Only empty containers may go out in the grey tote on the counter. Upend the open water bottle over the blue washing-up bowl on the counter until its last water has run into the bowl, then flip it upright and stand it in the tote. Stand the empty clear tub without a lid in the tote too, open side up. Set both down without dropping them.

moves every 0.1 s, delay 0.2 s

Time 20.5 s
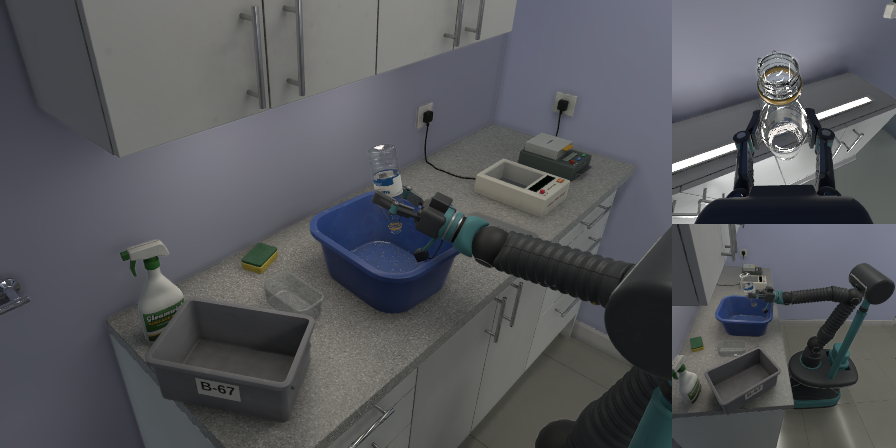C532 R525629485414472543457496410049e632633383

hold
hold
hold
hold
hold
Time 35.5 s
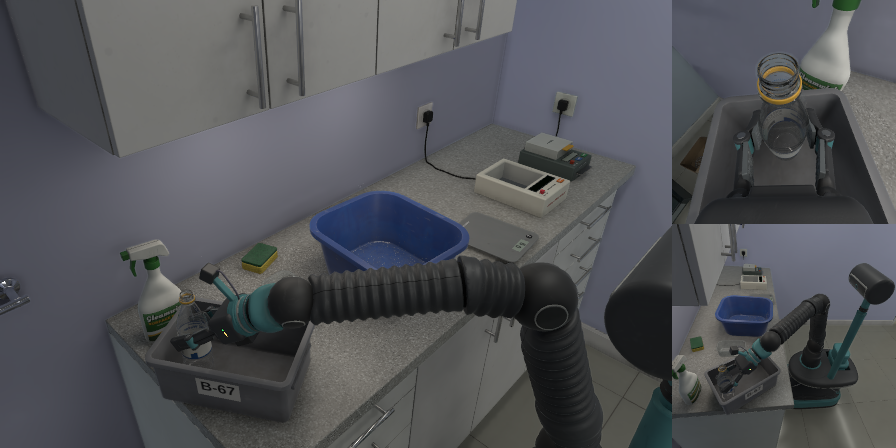C532 R434666425417550525529501596049e579634409

hold
hold
hold
hold
hold
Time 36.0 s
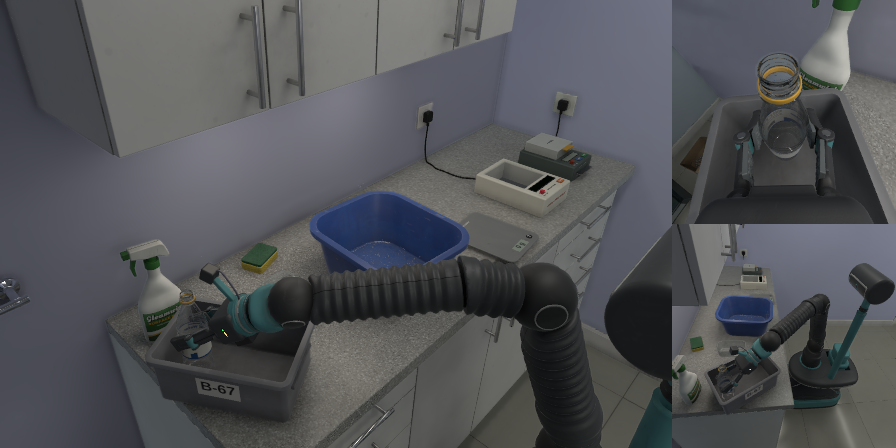C532 R434666425417550525529501596049e579634409

hold
hold
hold
hold
hold
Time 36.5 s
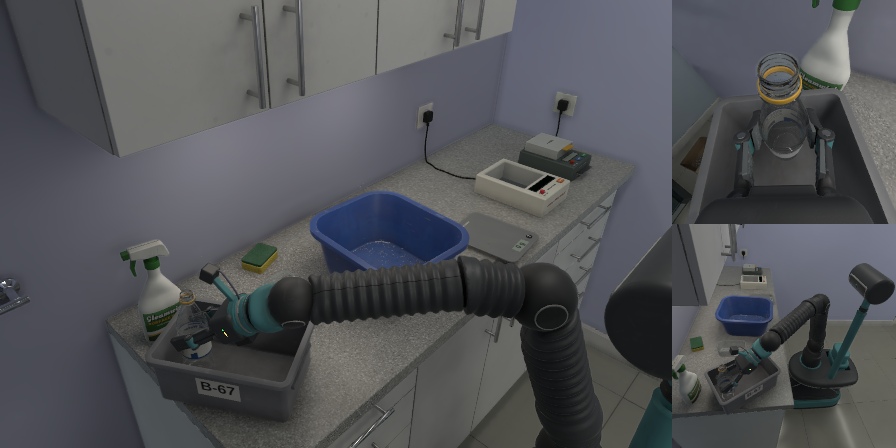C532 R434666425417550525529501596049e579634409

hold
hold
hold
hold
hold
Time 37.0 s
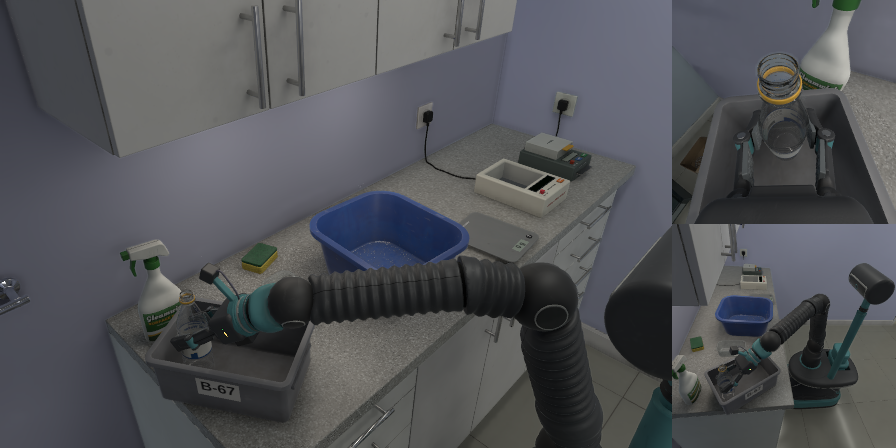C532 R434666425417550525529501596049e579634409

hold
hold
hold
hold
hold
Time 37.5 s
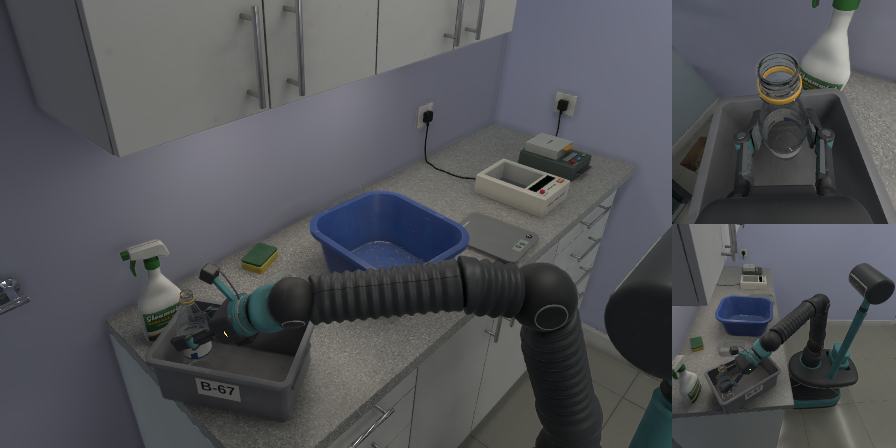C532 R434666425417550525529501596049e579634409

hold
hold
hold
hold
hold
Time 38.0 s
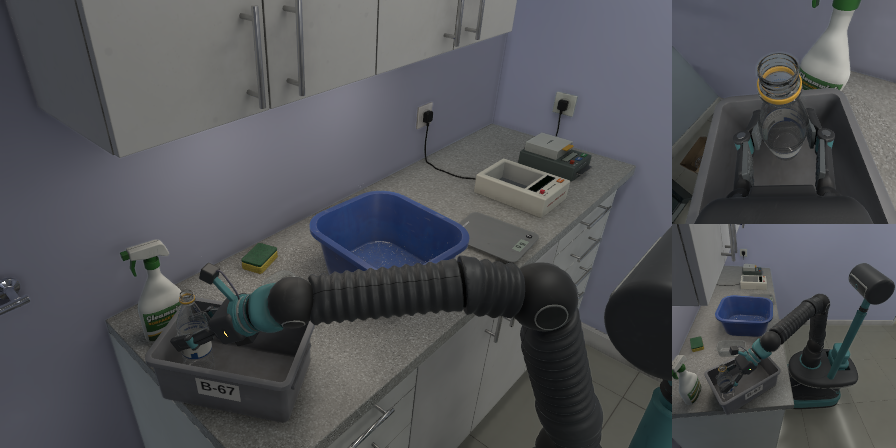C532 R434666425417550525529501596049e579634409

hold
R500500500501500500527
hold
R500500500500500500500
hold
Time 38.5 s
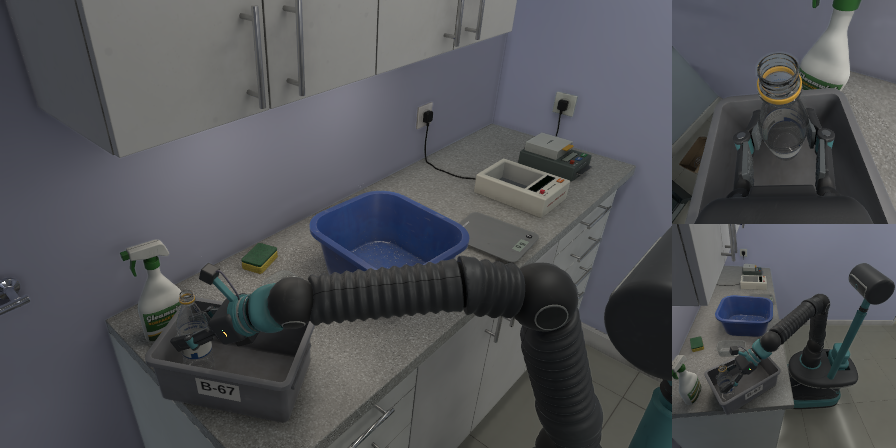C532 R434666425417550525529500596049e579634409

hold
hold
hold
hold
hold
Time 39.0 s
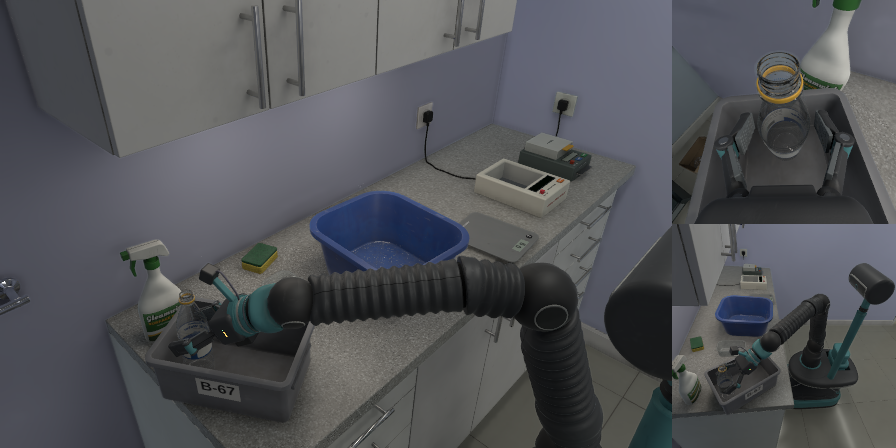C532 R434666425417550525529500596076e579634409

hold
hold
R502496500
R504491499
R507484498
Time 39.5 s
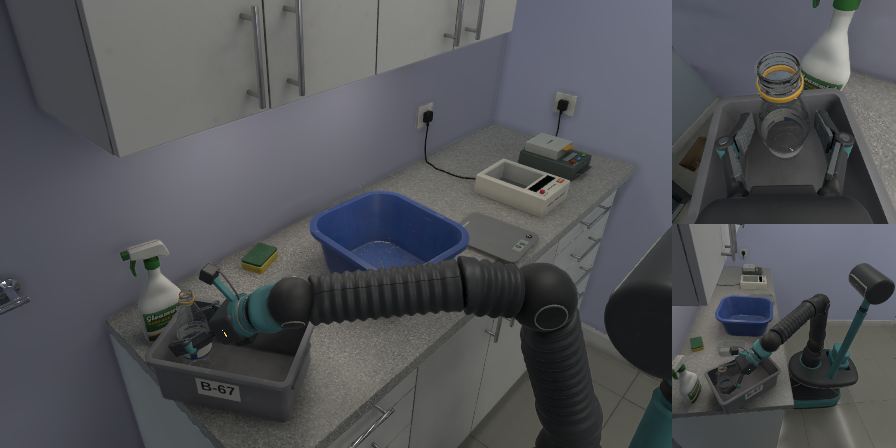C532 R434665425417550525529500596077e579634409

R509478498499501500500
R510472497498502498500
R511470497497502495500
R519472497498502490500
R530477500500501485500
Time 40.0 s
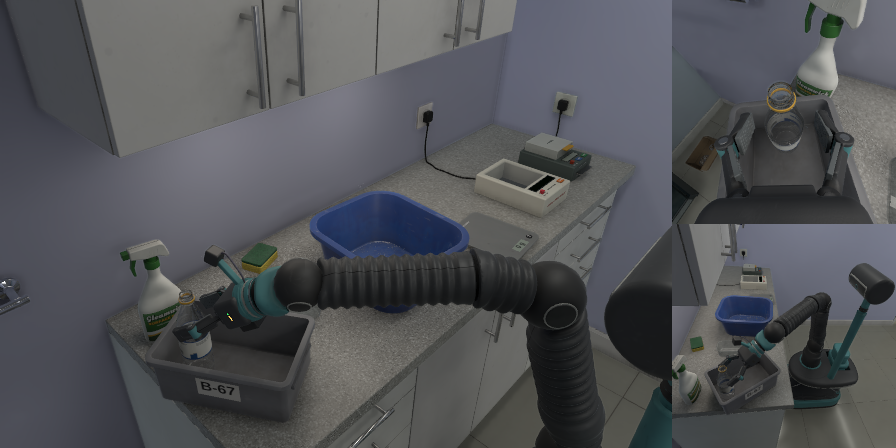C532 R438655424419552526531501595076e582633409

R536488513497505482500
R537499530493512481478
R531507541489517482500
R526511545487521484460
R522515547487523484500
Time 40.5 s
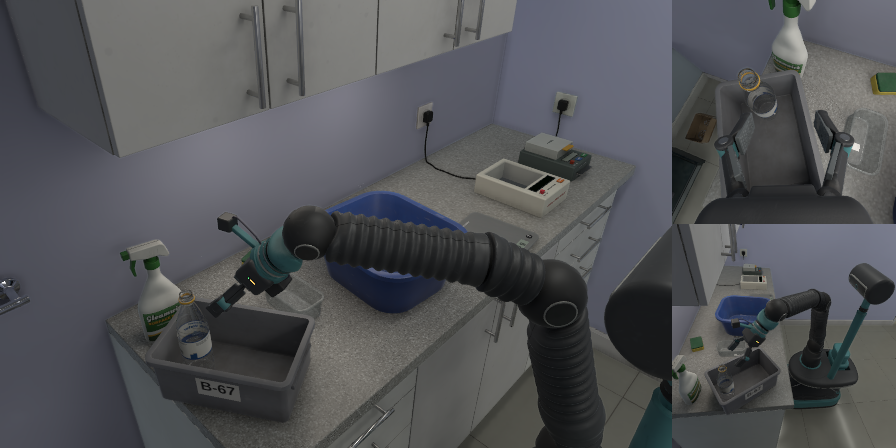C532 R456648433443577529545500589074e581633411

R520517547488523484500
R518521543489519481500
R518524537489513478500
R515524527491506478500
R511520518492501481500
